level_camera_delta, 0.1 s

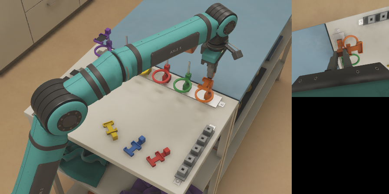R 223 944 966, 1 100 1, -52 2 -85, 16. Camera 1089, -1 74 67, 100 1 0

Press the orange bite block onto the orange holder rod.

R502513501499500501484
